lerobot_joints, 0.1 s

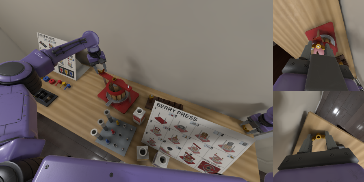R joints 101 68 22 56 -30 -57 -127, 405 -671 18, 0 0 -100, -94 -33 0, 44. L joints 100 37 70 62 -46 -98 83, 632 292 215, -1 0 -100, 50 -87 0, 44. Torso joints 800. Base. Head 6 54. Camera 122 6 726, 58 6 -81, 10 -100 0
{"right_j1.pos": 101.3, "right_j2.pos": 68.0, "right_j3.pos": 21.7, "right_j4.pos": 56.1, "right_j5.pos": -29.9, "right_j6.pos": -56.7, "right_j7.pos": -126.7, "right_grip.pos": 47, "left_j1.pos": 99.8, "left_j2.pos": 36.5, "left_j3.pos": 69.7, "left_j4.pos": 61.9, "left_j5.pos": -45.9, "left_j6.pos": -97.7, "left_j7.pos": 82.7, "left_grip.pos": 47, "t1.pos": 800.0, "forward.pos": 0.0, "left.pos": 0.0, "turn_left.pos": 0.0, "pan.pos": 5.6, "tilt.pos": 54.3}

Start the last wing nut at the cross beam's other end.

{"right_j1.pos": 112.9, "right_j2.pos": 70.9, "right_j3.pos": 16.5, "right_j4.pos": 62.4, "right_j5.pos": -36.6, "right_j6.pos": -59.3, "right_j7.pos": -121.9, "right_grip.pos": 37, "left_j1.pos": 99.5, "left_j2.pos": 36.4, "left_j3.pos": 69.6, "left_j4.pos": 61.6, "left_j5.pos": -46.0, "left_j6.pos": -97.6, "left_j7.pos": 82.5, "left_grip.pos": 37, "t1.pos": 799.9, "forward.pos": -0.2, "left.pos": 0.0, "turn_left.pos": 0.0, "pan.pos": 5.6, "tilt.pos": 54.3}
